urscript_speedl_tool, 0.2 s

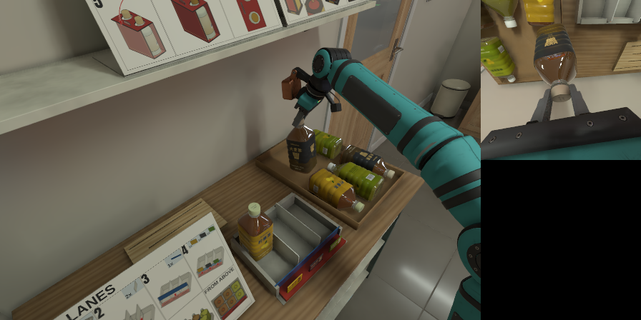R 172 465 771, -29 93 24, -63 0 -78, 33. Camera 769, -4 63 78, 100 7 0

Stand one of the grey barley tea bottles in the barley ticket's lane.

speedl(in_tool([0.055, 0.166, -0.020, -0.37, -0.12, -0.93]), a=5)
rq_move(200)
